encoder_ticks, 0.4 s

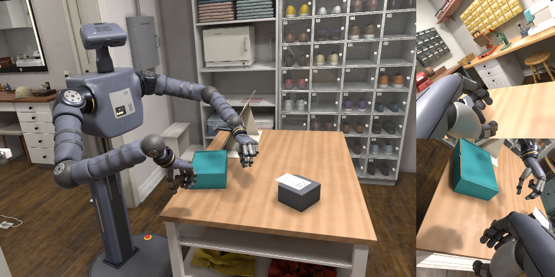R joints 48 38 -36 88 84 -88 -53, 546 -196 980, 2 -3 -100, 9 100 -3, 30, tips 15 24 124, 21 69 125, 4 69 125, -12 70 122, -28 72 109. L joints 67 42 -85 83 86 -12 -4, 667 95 964, 28 -41 -87, -71 52 -48, 26, tips 15 -27 124, 23 -67 125, 6 -67 125, -10 -40 66, -21 -39 60. Torso joints 750. Base. Camera 1164 -942 1523, -51 79 -36, 85 52 -7
2596,2485,1634,3052,3000,1050,1448,30,15,24,124,21,69,125,4,69,125,-12,70,122,-28,72,109,2812,2521,1084,2990,3027,1911,2007,26,15,-27,124,23,-67,125,6,-67,125,-10,-40,66,-21,-39,60,750,0,0,2048

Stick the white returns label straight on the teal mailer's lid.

2596,2485,1634,3052,3001,1050,1448,29,15,25,125,21,69,125,4,69,125,-12,70,122,-27,71,109,2824,2462,963,2864,3208,2214,1862,26,15,-26,124,24,-67,125,6,-67,125,-10,-40,66,-21,-39,60,750,0,0,2048
